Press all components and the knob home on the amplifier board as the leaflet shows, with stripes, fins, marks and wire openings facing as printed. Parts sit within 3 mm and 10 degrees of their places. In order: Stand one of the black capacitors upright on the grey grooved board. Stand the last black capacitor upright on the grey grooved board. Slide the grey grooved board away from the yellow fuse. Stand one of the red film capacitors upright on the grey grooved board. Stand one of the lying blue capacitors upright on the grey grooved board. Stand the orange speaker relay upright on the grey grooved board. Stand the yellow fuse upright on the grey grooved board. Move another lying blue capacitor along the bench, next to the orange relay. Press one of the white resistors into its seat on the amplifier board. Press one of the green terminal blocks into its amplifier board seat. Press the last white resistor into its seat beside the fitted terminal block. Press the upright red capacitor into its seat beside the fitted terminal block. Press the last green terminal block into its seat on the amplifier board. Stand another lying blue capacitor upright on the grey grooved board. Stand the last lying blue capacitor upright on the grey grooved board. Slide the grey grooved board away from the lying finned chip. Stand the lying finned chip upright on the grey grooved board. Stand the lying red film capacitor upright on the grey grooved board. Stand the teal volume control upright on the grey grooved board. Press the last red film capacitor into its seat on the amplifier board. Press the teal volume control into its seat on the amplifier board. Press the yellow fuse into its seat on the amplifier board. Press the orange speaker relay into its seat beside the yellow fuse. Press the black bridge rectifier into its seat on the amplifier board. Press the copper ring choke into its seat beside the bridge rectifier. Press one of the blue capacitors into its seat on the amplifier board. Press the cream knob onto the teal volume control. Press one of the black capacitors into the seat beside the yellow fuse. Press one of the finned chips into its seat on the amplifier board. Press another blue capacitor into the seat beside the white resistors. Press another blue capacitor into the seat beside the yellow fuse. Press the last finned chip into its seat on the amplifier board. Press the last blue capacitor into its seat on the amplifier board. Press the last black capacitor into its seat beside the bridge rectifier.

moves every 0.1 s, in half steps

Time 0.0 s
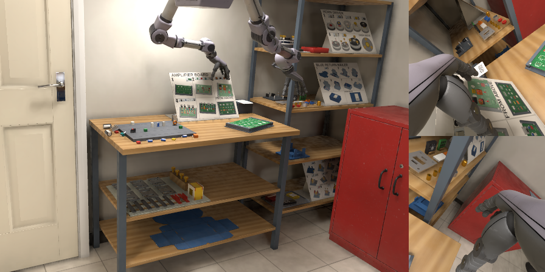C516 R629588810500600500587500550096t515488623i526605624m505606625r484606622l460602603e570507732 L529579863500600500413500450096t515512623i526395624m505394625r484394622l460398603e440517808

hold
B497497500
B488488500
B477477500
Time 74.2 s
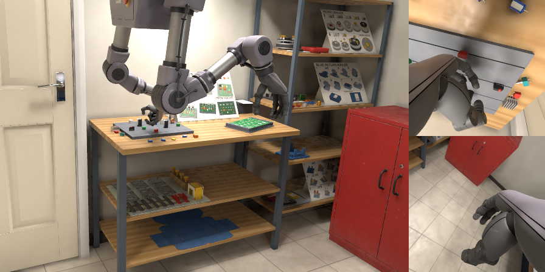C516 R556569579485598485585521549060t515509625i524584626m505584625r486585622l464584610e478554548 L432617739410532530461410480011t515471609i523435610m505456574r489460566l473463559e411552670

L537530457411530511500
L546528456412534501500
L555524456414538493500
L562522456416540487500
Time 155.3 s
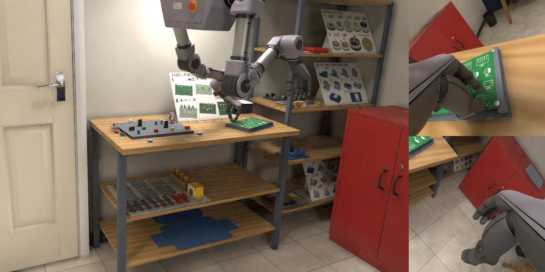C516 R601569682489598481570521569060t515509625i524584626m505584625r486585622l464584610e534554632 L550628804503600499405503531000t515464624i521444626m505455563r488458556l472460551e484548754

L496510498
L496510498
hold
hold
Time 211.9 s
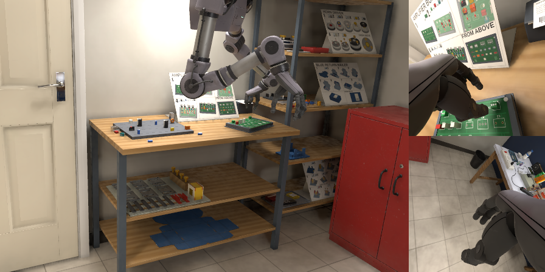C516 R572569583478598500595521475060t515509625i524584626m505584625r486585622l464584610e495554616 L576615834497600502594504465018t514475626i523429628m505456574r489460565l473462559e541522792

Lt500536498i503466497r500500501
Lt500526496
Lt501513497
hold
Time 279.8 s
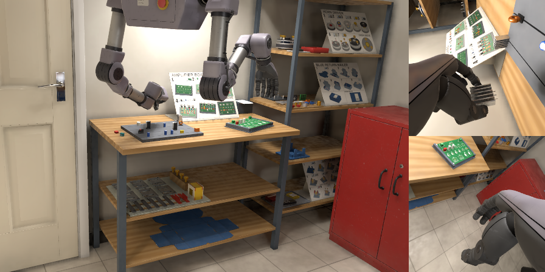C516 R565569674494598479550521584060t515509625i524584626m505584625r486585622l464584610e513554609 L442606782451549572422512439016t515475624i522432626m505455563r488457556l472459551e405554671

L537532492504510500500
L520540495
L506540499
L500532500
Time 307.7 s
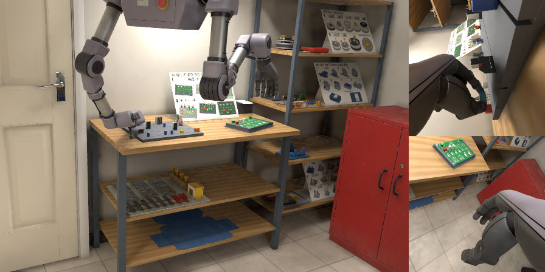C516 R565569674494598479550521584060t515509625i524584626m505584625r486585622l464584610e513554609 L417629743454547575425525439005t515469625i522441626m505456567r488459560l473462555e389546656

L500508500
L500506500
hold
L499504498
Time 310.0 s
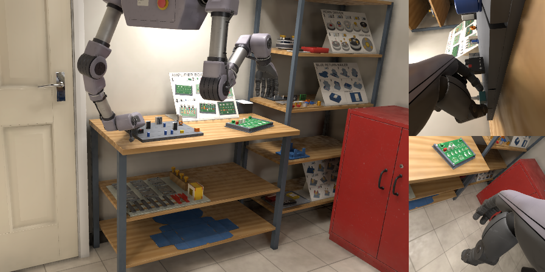C516 R565569674494598479550521584060t515509625i524584626m505584625r486585622l464584610e513554609 L417632743454547575425524439013t514474625i522435626m505457568r489459561l473462555e391547658

Lt501505500m500500504r500500503l500501503
Lm500500503r500500502l500500502
Lt501501500
Lt500497500
Lt500496500
hold
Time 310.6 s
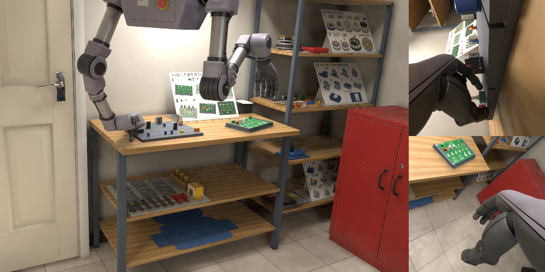C516 R565569674494598479550521584060t515509625i524584626m505584625r486585622l464584610e513554609 L417632743454547575425524439019t515478624i522432625m505457574r489460566l473462559e391547658

Lt500496500
L500498500
L502484496
L504468491t500498500i500501500
L504446484t500496500i499504500
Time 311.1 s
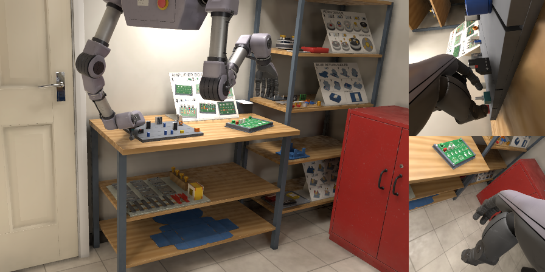C516 R565569674494598479550521584060t515509625i524584626m505584625r486585622l464584610e513554609 L418629742454548575425524439015t515475624i522432625m505457574r489460566l473462559e389546655

L505434481t500496500
L503440486i500503499
L501450497502498499500t501494499i500505499m500500497r500500497l500500498
L493442516505492492500t500501500i500499500m500500501r500500501l500500501
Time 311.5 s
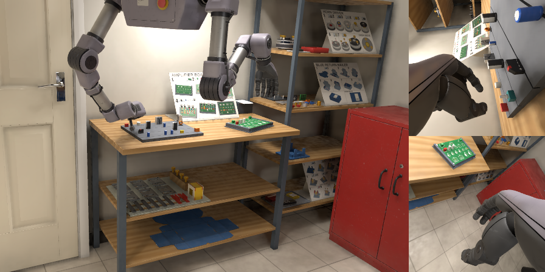C516 R565569674494598479550521584060t515509625i524584626m505584625r486585622l464584610e513554609 L418617740454548575425525438008t515470624i522437625m505457573r489460565l473462559e385540647

L487430529504482484500t500497499i500502500m500500499r500499500l500500499
L474432543507470473500t500501501i500499501m500500502r500500502l500500501
L464446554509460464500t500498500i500501500m500499500
L454462560507450456500t500496499i499504499m500500498r500500498l500500498
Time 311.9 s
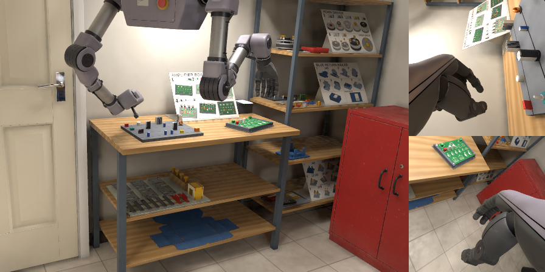C516 R565569674494598479550521584060t515509625i524584626m505584625r486585622l464584610e513554609 L413604747449554568444539427007t515469624i522437625m505456574r489460566l473462559e383539646

L446470562506440448500t500501500i500499500m500500501r500500501l500500501
L444482554502436445500m500500501r500500501l500500501
L444496543499436444500i500497501r500500501
L453512530495436445500
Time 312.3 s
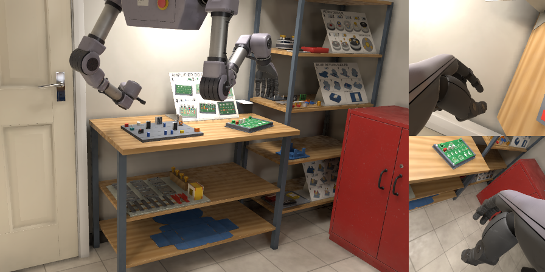C516 R565569674494598479550521584060t515509625i524584626m505584625r486585622l464584610e513554609 L402601757450573546497552415008t515469624i522437625m505456574r489460566l473462560e386543652

L461524521490436443500
L479536508485438444500
L491544501481440444500
L510548494475448447500
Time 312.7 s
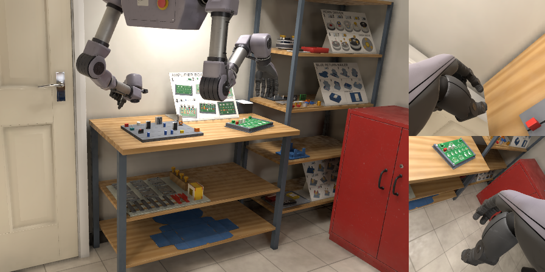C516 R565569674494598479550521584060t515509625i524584626m505584625r486585622l464584610e513554609 L397607759467591524547538420009t515470624i522437626m505456574r489460566l473462560e390547659

L524544490476458452500
L529542490479468461500
L526540489483476471500
L518532494488486484500
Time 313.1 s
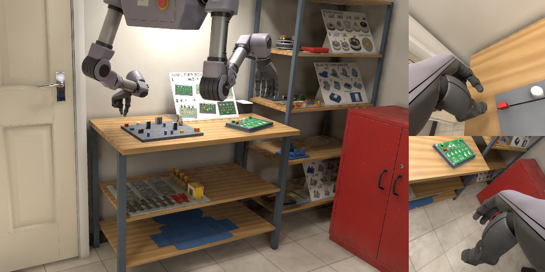C516 R565569674494598479550521584060t515509625i524584626m505584625r486585622l464584610e513554609 L403618756497600502576504435009t515470624i522437626m505456574r489460566l473462560e394550665

L508522498
L502510499
L499504498
hold
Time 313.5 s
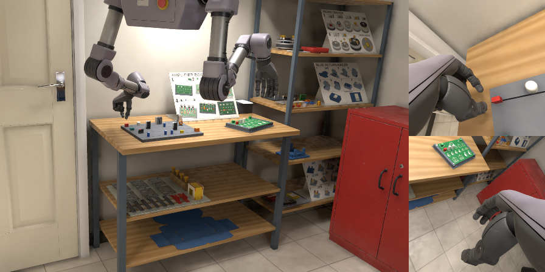C516 R565569674494598479550521584060t515509625i524584626m505584625r486585622l464584610e513554609 L404621756500600500578500437009t515470624i522437626m505456574r489460566l473462560e395551666

hold
L505520509502498499500
L511538514503494501500
L513542513503494501500
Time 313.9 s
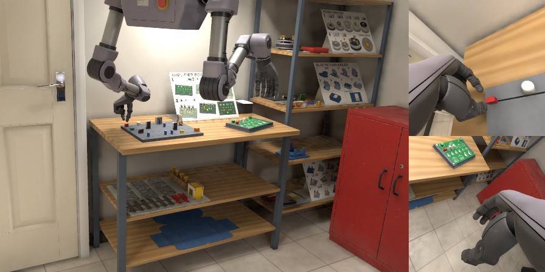C516 R565569674494598479550521584060t515509625i524584626m505584625r486585622l464584610e513554609 L406626757500600501579501439009t515470624i522437626m505456574r489460566l473462560e398552668

L510534508
L502526503
L499518503
L500512500
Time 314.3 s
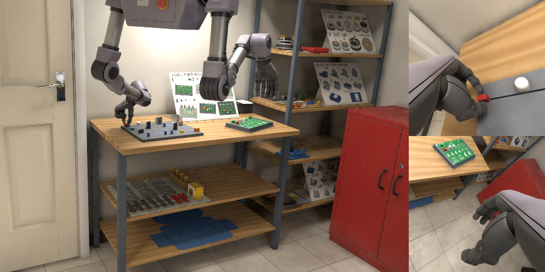C516 R565569674494598479550521584060t515509625i524584626m505584625r486585622l464584610e513554609 L406631758499600501580501439009t515470624i522437626m505456574r489460566l473462560e401553670

hold
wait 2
Lt500496500i500504500
Lt500495500i500505500
Lt500495500i500506500
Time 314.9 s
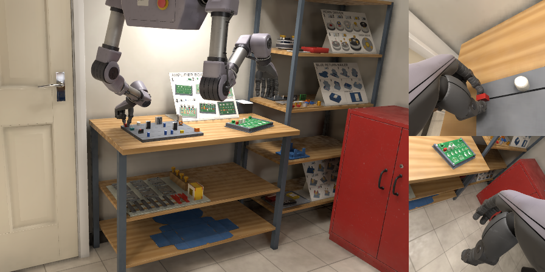C516 R565569674494598479550521584060t515509625i524584626m505584625r486585622l464584610e513554609 L406631758500600501580501439004t515467624i522440626m505456574r489460566l473462560e401553670

Lt500496500i500506500
Lt500496500i500506500
Lt500499500i500503499
Lt501492497i499509496m500500499r500500499l500500499
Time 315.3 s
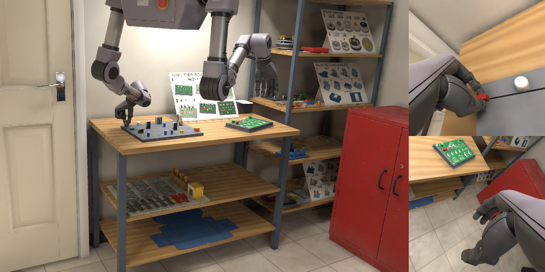C516 R565569674494598479550521584060t515509625i524584626m505584625r486585622l464584610e513554609 L406631758500600501580501439000t515465625i521444627m505456574r489460566l473462560e401553670

Lt502484494i499515493m500500497r500500497l500500497
Lt503480492i499519491
Lm500500497r500500497l500500497
Lt504481493m500500497r500500497l500500498
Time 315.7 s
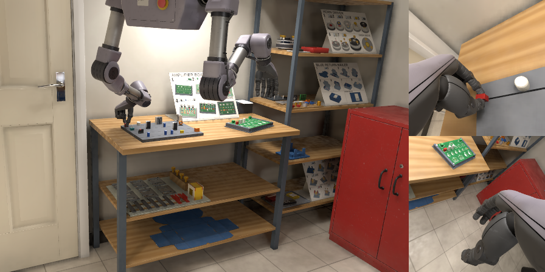C516 R565569674494598479550521584060t515509625i524584626m505584625r486585622l464584610e513554609 L406631758499600501580501439000t514463624i521445625m505456571r489460563l473462557e401553670

Lm500500497l500500498
Lm500500497r500500497l500500498
hold
Lm500500497r500499497l500499498
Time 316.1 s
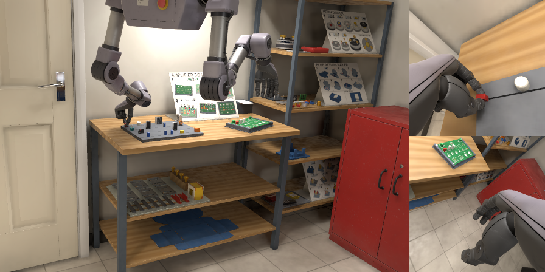C516 R565569674494598479550521584060t515509625i524584626m505584625r486585622l464584610e513554609 L406631758499600501580501440000t513463624i521445625m505456567r489460559l473462554e401553670

L500496500
L500490500t505481493m500500497r500499498l500499498
L500482500
L500474500
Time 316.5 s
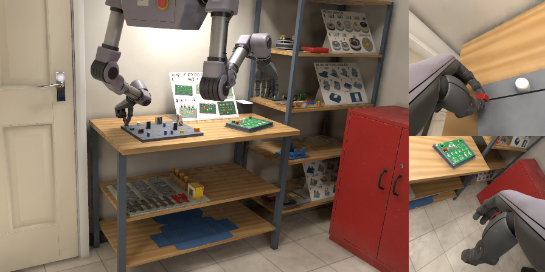C516 R565569674494598479550521584060t515509625i524584626m505584625r486585622l464584610e513554609 L406629758500600501580501440000t514463624i521445625m505456564r488458557l473461552e400553670

L500468500i498519491m500499499r500499499l500499499
L498466501
L505462504497504499500
L515462505490514499500
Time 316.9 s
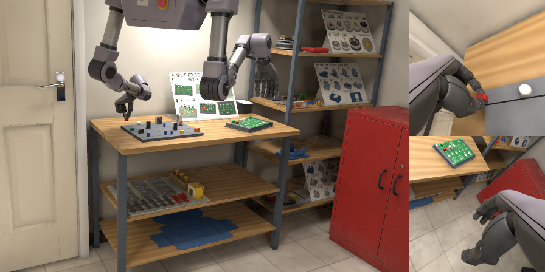C516 R565569674494598479550521584060t515509625i524584626m505584625r486585622l464584610e513554609 L406622758500600501579501439000t514463624i521445625m505455563r488457556l472460551e398552668

L530470512482526497500
L545486517473538493500
L560494522467554492500
L575494528465568488500
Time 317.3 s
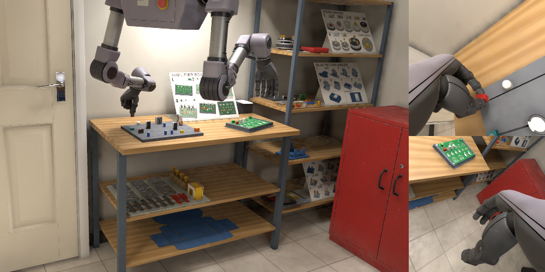C516 R565569674494598479550521584060t515509625i524584626m505584625r486585622l464584610e513554609 L413618760502599486565488424000t514463624i521445625m505455563r488457556l472460551e400553674

L587492532467580484500
L592490538473588481500
L592486541481592479500
L597482545488594477500
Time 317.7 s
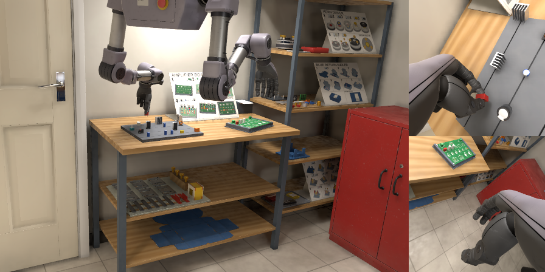C516 R565569674494598479550521584060t515509625i524584626m505584625r486585622l464584610e513554609 L434616768497593464502464407000t514463624i521445625m505455563r488457556l472460551e406554686

L596478548499592475500t506481493l500499500
L597476549508592474500
L596472552516592472500
L596470555523588472500
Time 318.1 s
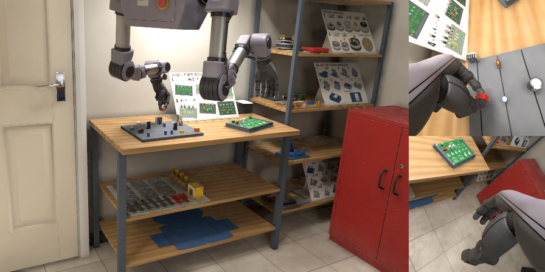C516 R565569674494598479550521584060t515509625i524584626m505584625r486585622l464584610e513554609 L453611779491596472438473427000t514463624i521445625m505455563r488457556l472459551e414553700

L588472554528578472500
L579474546530566475500
L563478539529554478500
L548486530522540482500
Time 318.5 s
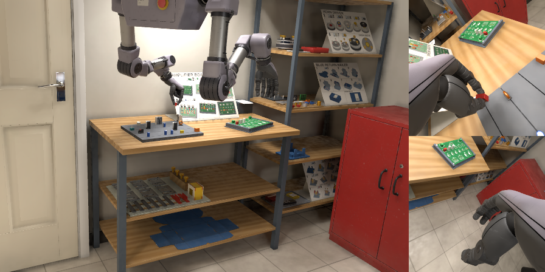C516 R565569674494598479550521584060t515509625i524584626m505584625r486585622l464584610e513554609 L470606790499600496407497463000t514463624i521445625m505455563r488457556l472459551e420551710

L531494521516526488500
L515498510
hold
hold
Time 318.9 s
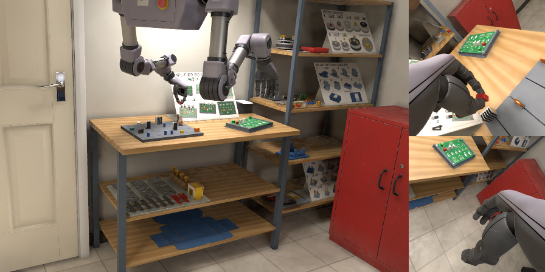C516 R565569674494598479550521584060t515509625i524584626m505584625r486585622l464584610e513554609 L474605793504600503404504474000t514463624i521445625m505455563r488457556l472459551e422549713

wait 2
B501500499
B506501492
B514504479
L502498503t507481492 B525508464
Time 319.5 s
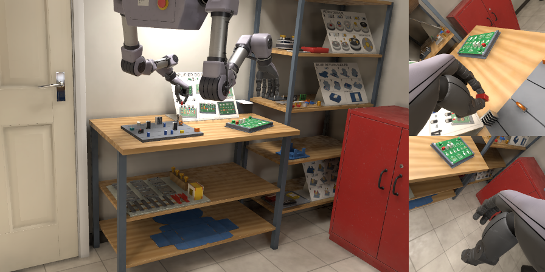C516 R566569674494598479551521583060t515509625i524584626m505584625r486585622l464584610e513554610 L477605794504600502403504475000t514463624i521445625m505455563r488457556l472459551e424550716

B535510450
B543512439
B549513431
B551514427
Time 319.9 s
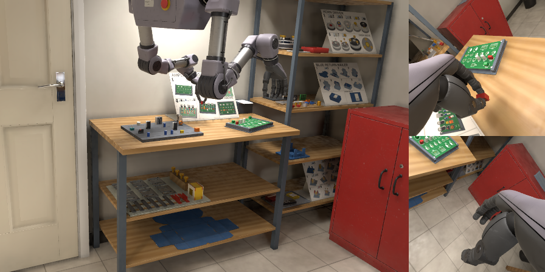C516 R575569673490598481565521573060t515509625i524584626m505584625r486585622l464584610e511554619 L509605807504600502400504493000t516463624i521445625m505455563r488457556l472459551e442550738

B553514424
B552514425
B548513431
B542512439
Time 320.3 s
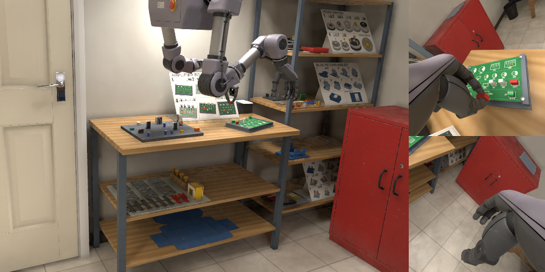C516 R586569670486598484579521558060t515509625i524584626m505584625r486585622l464584610e512554630 L550605815504600501401504514000t516463624i521445625m505455563r488457556l472459551e469549762

B534509451
Lt504481493 B524507466
B514504480
hold
